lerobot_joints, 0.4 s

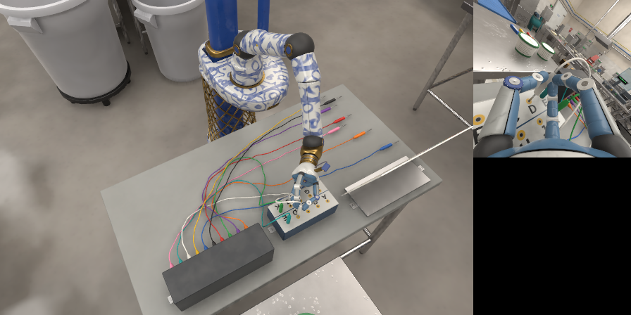R joints -9 55 -14 93 -125 59 -116, 738 -190 1029, 70 -71 -2, -70 -70 12, 5, tips 0 -15 146, 6 5 144, -7 5 143. Torso joints 555. Base. Camera 1080 -560 2007, -51 24 -83, 47 88 -4
{"j1.pos": -8.8, "j2.pos": 54.6, "j3.pos": -14.2, "j4.pos": 93.0, "j5.pos": -125.3, "j6.pos": 58.6, "j7.pos": -115.6, "grip.pos": 4, "thumb_x.pos": 0.0, "thumb_y.pos": -15.3, "thumb_z.pos": 146.3, "index_x.pos": 6.2, "index_y.pos": 5.5, "index_z.pos": 143.6, "middle_x.pos": -6.9, "middle_y.pos": 4.9, "middle_z.pos": 143.2, "t1.pos": 554.6, "forward.pos": 0.0, "left.pos": 0.0, "turn_left.pos": 0.0}

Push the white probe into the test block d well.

{"j1.pos": -6.9, "j2.pos": 52.7, "j3.pos": -11.7, "j4.pos": 93.0, "j5.pos": -122.6, "j6.pos": 52.6, "j7.pos": -120.0, "grip.pos": 16, "thumb_x.pos": 0.0, "thumb_y.pos": 18.9, "thumb_z.pos": 121.2, "index_x.pos": -10.8, "index_y.pos": -18.5, "index_z.pos": 123.6, "middle_x.pos": 6.1, "middle_y.pos": -16.1, "middle_z.pos": 128.2, "t1.pos": 553.6, "forward.pos": 0.0, "left.pos": 0.0, "turn_left.pos": 0.0}
